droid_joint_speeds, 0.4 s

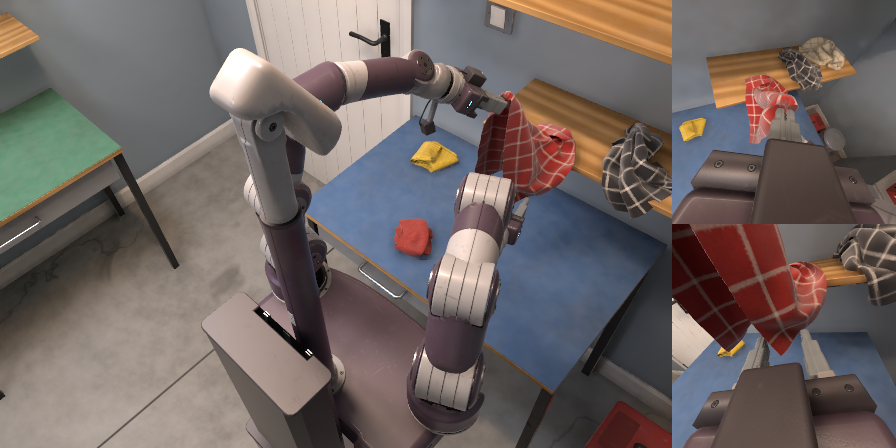R joints -25 24 47 99 12 -70 -2, 553 -1 1071, 95 25 -17, 25 -97 0, 47. L joints -7 -2 6 105 47 24 -56, 527 62 1334, 72 -39 -57, -47 -88 1, 2. Torso joints 783. Base. Camera -296 -404 2066, 40 51 -76, 71 -70 -9

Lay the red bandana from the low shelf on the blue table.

[0.02, 0.08, -0.04, -0.10, -0.01, 0.07, -0.01, 0.50, 0.00, 0.00, 0.00, 0.00, 0.00, 0.00, 0.00, 1.00, 0.000, 0.000, 0.000, 0.000]
